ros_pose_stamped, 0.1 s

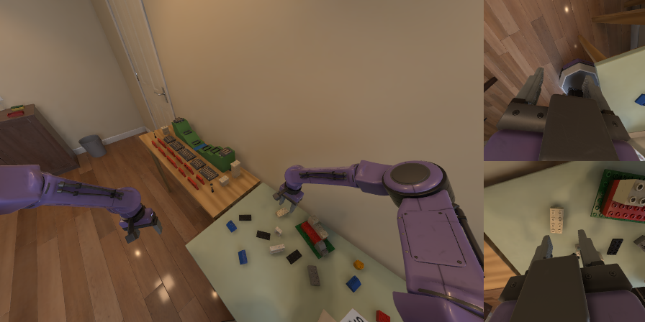R 554 -274 102, -1 -1 -100, -81 -58 1, 49. L 474 324 141, 0 0 -100, 9 -100 0, 73. Base. Camera 134 -9 770, 75 -8 -65, -11 -99 0
right_pose: {position: {x: 0.5544, y: -0.2739, z: 0.1017}, orientation: {x: 0.890, y: -0.456, z: -0.002, w: 0.004}}
right_gripper: {position: 0.0495}
left_pose: {position: {x: 0.4743, y: 0.3244, z: 0.1414}, orientation: {x: -0.999, y: -0.047, z: -0.001, w: 0.001}}
left_gripper: {position: 0.0735}
base: {forward: 0.0000, left: 0.0000, turn_left: 0.000}

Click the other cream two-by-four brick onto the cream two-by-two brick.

right_pose: {position: {x: 0.5729, y: -0.2709, z: 0.0555}, orientation: {x: 0.830, y: -0.558, z: 0.002, w: 0.002}}
left_pose: {position: {x: 0.4745, y: 0.3244, z: 0.1412}, orientation: {x: -0.999, y: -0.047, z: -0.001, w: 0.000}}
base: {forward: 0.0001, left: 0.0000, turn_left: 0.000}
